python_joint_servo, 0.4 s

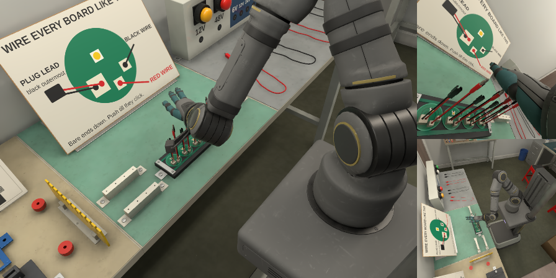R joints 35 38 56 139 55 -69 -36, 453 29 80, 30 -16 -94, 83 -45 34, 25, tips 45 87 62, 23 121 81, 4 129 86. Torso joints 533. Base. Camera 18 404 635, 47 -49 -73, -75 -66 -4
arm.servo_j([0.607, 0.666, 0.972, 2.429, 0.963, -1.212, -0.635])
arm.gripper.move(0.025)
arm.move_thumb(0.045, 0.087, 0.062)
arm.move_index(0.023, 0.121, 0.081)
arm.move_middle(0.004, 0.129, 0.086)
torso.move(0.533)
base.move(0.000, 0.000, 0.000)

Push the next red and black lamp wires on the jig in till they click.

arm.servo_j([0.693, 0.656, 0.921, 2.459, 0.848, -1.159, -0.614])
arm.move_thumb(0.046, 0.087, 0.063)
torso.move(0.534)
